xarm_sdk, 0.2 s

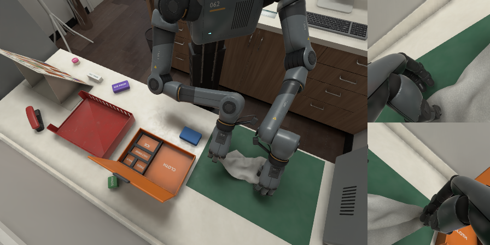R 578 -150 109, 8 -3 -100, 81 -57 8, 0, tips 13 45 123, 23 45 123, 6 55 125, -13 48 120. L 697 -13 35, 0 -1 -100, -87 49 -1, 35, tips 17 -21 123, 26 -73 125, 6 -72 125, -15 -73 121. Base. Camera 747 -298 800, -45 5 -89, 22 97 -5
right.set_servo_cartesian([577.7, -150.5, 108.5, 175.2, -0.9, 54.9])
right.set_gripper_position(0)
right.move_thumb(13.4, 45.1, 122.5)
right.move_index(23.3, 44.7, 122.5)
right.move_middle(5.6, 55.1, 125.3)
right.move_ring(-12.6, 47.7, 120.5)
left.set_servo_cartesian([697.1, -13.3, 35.2, -179.6, -0.2, -119.5])
left.set_gripper_position(313)
left.move_thumb(16.7, -20.8, 123.3)
left.move_index(25.9, -72.9, 124.6)
left.move_middle(5.6, -72.4, 124.5)
left.move_ring(-14.9, -72.8, 121.0)
base.move(0.0, 0.0, 0.0)

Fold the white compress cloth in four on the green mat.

right.set_servo_cartesian([577.8, -150.6, 108.4, 175.2, -0.9, 54.8])
right.set_gripper_position(2)
right.move_thumb(22.2, 78.9, 103.4)
right.move_index(21.8, 29.4, 113.8)
right.move_middle(5.6, 41.4, 119.3)
right.move_ring(-12.2, 47.7, 120.5)
left.set_servo_cartesian([697.2, -12.3, 25.0, -179.6, -0.3, -119.5])
left.move_thumb(16.8, -20.7, 123.3)
left.move_index(25.8, -72.8, 125.0)
left.move_middle(5.6, -73.0, 124.5)
left.move_ring(-15.1, -72.7, 121.0)
